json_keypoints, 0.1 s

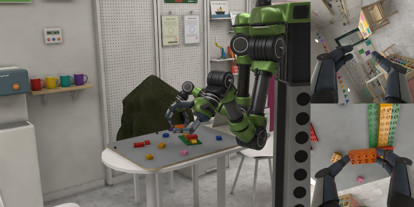R 443 -349 854, 0 0 -100, -97 -24 0, 58, tips 0 -37 145, 12 39 146, -12 38 146. L 491 550 1112, 91 28 -29, -39 38 -84, 43, tips 0 30 145, 12 -29 146, -12 -29 146. Base. Camera 511 1730 1422, 3 -98 -20, -100 -2 -4
{"right": {"points": [442.6, -349.5, 973.9, 480.5, -339.7, 853.9, 404.5, -358.6, 853.9], "thumb": [0.0, -36.9, 144.9], "index": [11.5, 38.6, 146.5], "middle": [-11.5, 38.5, 146.3]}, "left": {"points": [381.1, 516.5, 1147.6, 478.6, 562.2, 1086.1, 502.9, 538.2, 1138.8], "thumb": [0.0, 30.5, 145.3], "index": [11.5, -29.4, 146.3], "middle": [-11.5, -29.4, 146.3]}, "base": [0.0, 0.0, 0.000]}

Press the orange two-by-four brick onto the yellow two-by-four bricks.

{"right": {"points": [391.5, -369.8, 956.6, 421.7, -361.9, 836.5, 360.1, -377.1, 836.7], "thumb": [0.0, -23.4, 142.6], "index": [11.5, 26.4, 144.6], "middle": [-11.5, 25.3, 144.4]}, "left": {"points": [380.7, 516.5, 1147.9, 478.2, 562.2, 1086.2, 502.6, 538.1, 1139.1], "thumb": [0.0, 30.2, 145.5], "index": [11.5, -29.7, 146.3], "middle": [-11.5, -29.7, 146.3]}}
